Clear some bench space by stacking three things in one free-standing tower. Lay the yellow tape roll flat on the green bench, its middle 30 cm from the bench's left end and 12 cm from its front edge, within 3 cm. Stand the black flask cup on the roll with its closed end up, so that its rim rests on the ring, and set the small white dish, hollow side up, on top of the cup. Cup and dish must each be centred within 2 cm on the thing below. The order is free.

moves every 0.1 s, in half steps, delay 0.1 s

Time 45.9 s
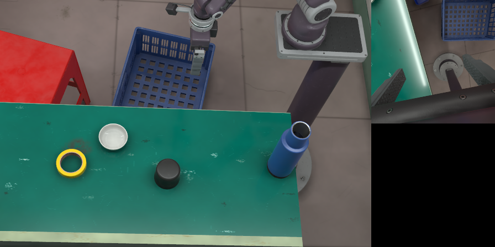C563 R540862483500600500499500600110e581750490

hold
R486506491500498503500
R469514478501496508500
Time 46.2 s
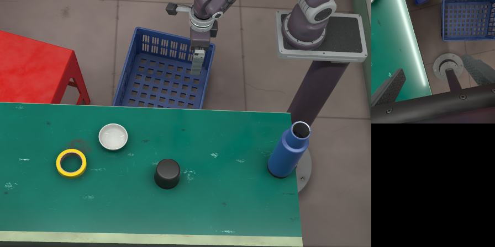C563 R540863483500600500499500600110e581750490

R444526457500490516500
R418536439497486523500
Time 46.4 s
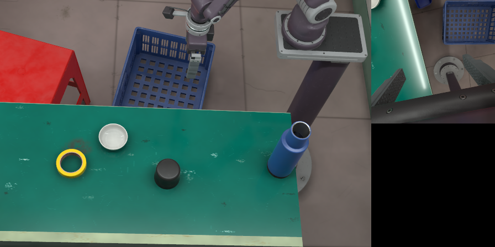C563 R536864480496600500497499600110e580751488

R401542425496484527500
R395544420496482530500
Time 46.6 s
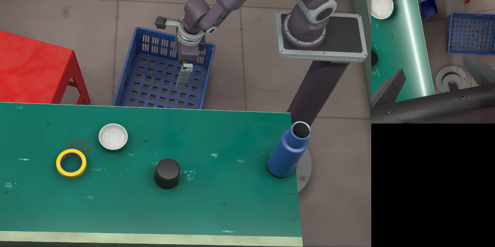C563 R526869473488599499491500600110e576754484

R392546418495482532500
R390546416495482532500
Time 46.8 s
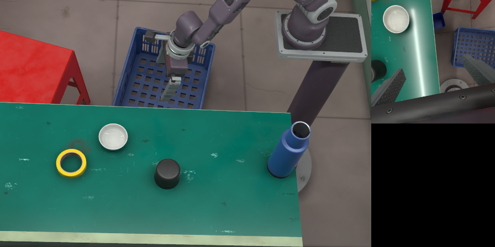C563 R515873465479598497485500599110e571760477

R392546418492482532500
R390544416492482532500
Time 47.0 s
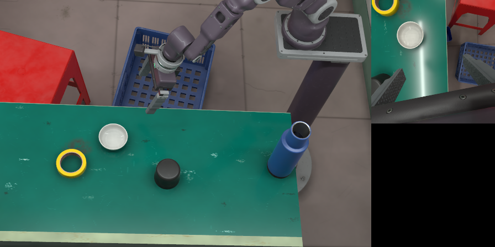C563 R504878457469595494479499598110e567767471

R392544418490482531500
R394544414489482532500
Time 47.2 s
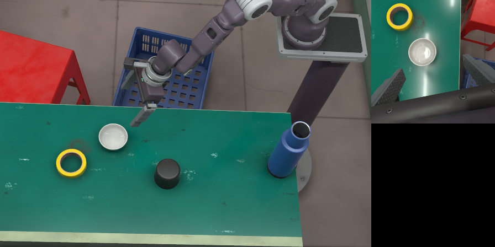C563 R493883448460591489473500596110e563775465

R392544415488482531500
R393542413488482531500
